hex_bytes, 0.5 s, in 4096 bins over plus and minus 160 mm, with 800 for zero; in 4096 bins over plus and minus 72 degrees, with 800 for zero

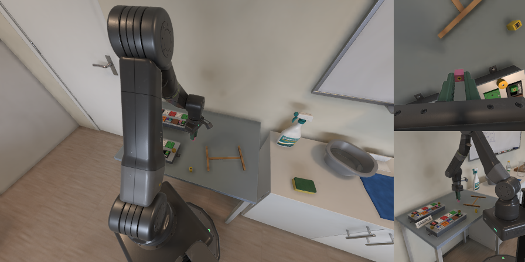R -19 638 498, -7 100 -3, -56 -7 -83, 16. Base. Head -43 50. Camera 737, 0 76 64, 100 0 0

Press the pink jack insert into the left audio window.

511C6B8617DE7E7709EE1800800800800800
